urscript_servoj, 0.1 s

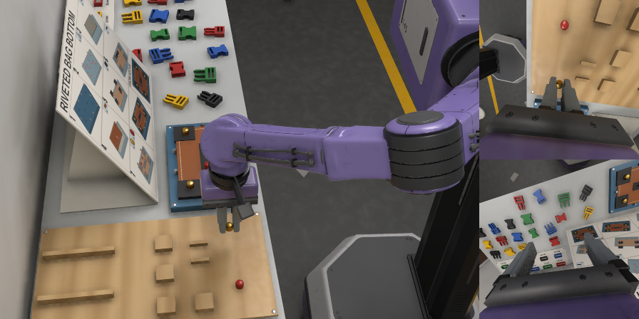R joints 141 12 12 71 7 -86 32, 597 -265 1104, 0 0 -100, 0 100 0, 94. L joints 121 51 41 106 83 74 117, 490 276 912, 0 0 -100, 100 7 0, 14. Torso joints 771. Base. Camera 510 1043 1848, -3 -70 -71, -100 4 1
servoj([2.4579, 0.2077, 0.2088, 1.2426, 0.1264, -1.4928, 0.5656]) # right
rq_move(0) # right
servoj([2.1067, 0.8898, 0.7175, 1.8414, 1.4440, 1.2879, 2.0357]) # left
rq_move(218) # left
set_torso([0.771])
set_base([0.000, 0.000, 0.0000])

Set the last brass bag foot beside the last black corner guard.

servoj([2.4565, 0.2069, 0.2092, 1.2407, 0.1269, -1.4933, 0.5660]) # right
servoj([2.0743, 0.7522, 0.7925, 1.8482, 1.4818, 1.2860, 2.1694]) # left
rq_move(255) # left
set_base([0.000, 0.000, 0.0002])
